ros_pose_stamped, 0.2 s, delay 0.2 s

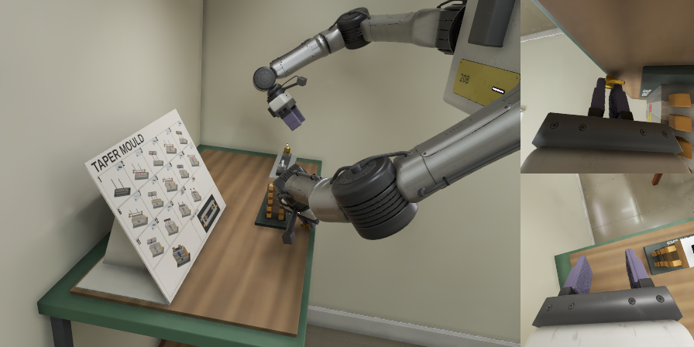R 362 -511 201, -68 21 -71, 30 96 0, 55. L 341 -167 37, -40 -50 -76, 78 -62 0, 11. Base. Camera 532 766 542, -5 -92 -38, -100 2 8
right_pose: {position: {x: 0.3618, y: -0.5114, z: 0.2011}, orientation: {x: -0.138, y: -0.913, z: -0.058, w: 0.379}}
right_gripper: {position: 0.0548}
left_pose: {position: {x: 0.3406, y: -0.1674, z: 0.0373}, orientation: {x: 0.846, y: 0.408, z: -0.310, w: 0.147}}
left_gripper: {position: 0.0106}
base: {forward: 0.0000, left: 0.0000, turn_left: 0.000}

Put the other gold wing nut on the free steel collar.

right_pose: {position: {x: 0.3625, y: -0.5110, z: 0.2014}, orientation: {x: -0.138, y: -0.913, z: -0.058, w: 0.379}}
left_pose: {position: {x: 0.3841, y: -0.1140, z: 0.0471}, orientation: {x: 0.816, y: 0.467, z: -0.295, w: 0.171}}
left_gripper: {position: 0.0000}
base: {forward: 0.0000, left: 0.0001, turn_left: 0.000}
